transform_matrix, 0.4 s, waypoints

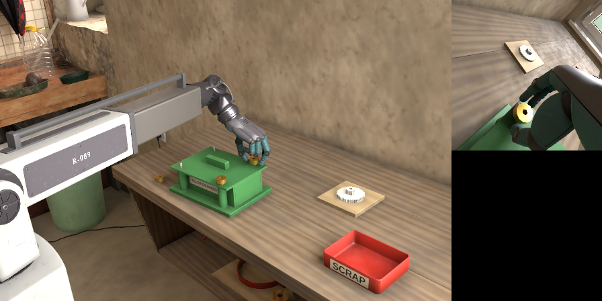R 805 -28 104, 1 0 -100, 20 -98 0, 36, tips 15 22 122, 24 73 123, 6 73 123, -9 31 78, -18 32 70. Base. Camera -258 -791 743, 70 57 -42, 60 -79 -7
matrix: 0.980 0.199 0.007 0.805 0.199 -0.980 -0.001 -0.028 0.007 0.003 -1.000 0.104; gripper: 0.036; thumb: 0.015 0.022 0.122; index: 0.024 0.073 0.123; middle: 0.006 0.073 0.123; ring: -0.009 0.031 0.078; little: -0.018 0.032 0.070
base: 0.000 0.000 0.000

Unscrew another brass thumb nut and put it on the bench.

matrix: 0.975 0.220 0.001 0.806 0.220 -0.975 0.000 -0.028 0.001 0.000 -1.000 0.104; gripper: 0.025; thumb: 0.015 0.026 0.122; index: 0.024 0.066 0.123; middle: 0.006 0.068 0.123; ring: -0.009 0.031 0.077; little: -0.018 0.032 0.071
